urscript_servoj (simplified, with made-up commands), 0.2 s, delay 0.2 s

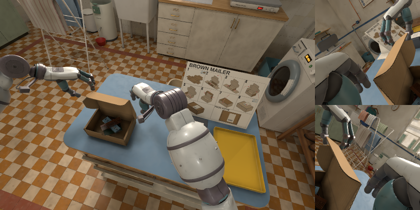R joints 74 21 -43 93 54 -62 -1, 827 60 197, 16 25 -96, 65 70 29, 55, tips 21 20 153, 30 95 155, 6 96 154. L joints 67 52 -30 87 91 -60 -33, 819 339 200, 18 -24 -95, -67 68 -30, 55, tips 21 -20 153, 30 -96 155, 6 -96 155. Torso joints 469. Base. Camera 441 -116 730, 60 14 -79, 28 -96 5
right: servoj([1.2960, 0.3741, -0.7427, 1.6222, 0.9384, -1.0813, -0.0141])
right: rq_move(136)
right: set_thumb([0.021, 0.020, 0.153])
right: set_index([0.030, 0.095, 0.155])
right: set_middle([0.006, 0.096, 0.154])
left: servoj([1.1764, 0.9082, -0.5302, 1.5198, 1.5860, -1.0424, -0.5751])
left: rq_move(136)
left: set_thumb([0.021, -0.020, 0.153])
left: set_index([0.030, -0.096, 0.155])
left: set_middle([0.006, -0.096, 0.155])
set_torso([0.469])
set_base([0.000, 0.000, 0.0000])

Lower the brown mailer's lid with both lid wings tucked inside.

right: servoj([1.3097, 0.3078, -0.7719, 1.6019, 0.8764, -1.0841, 0.0316])
right: rq_move(159)
right: set_thumb([0.021, 0.025, 0.153])
right: set_index([0.030, 0.089, 0.155])
right: set_middle([0.005, 0.093, 0.154])
left: servoj([1.1892, 0.8695, -0.5592, 1.5678, 1.5151, -1.0226, -0.4890])
left: rq_move(169)
left: set_thumb([0.022, -0.030, 0.152])
left: set_index([0.030, -0.089, 0.155])
left: set_middle([0.006, -0.090, 0.154])
set_base([0.000, 0.000, -0.0001])
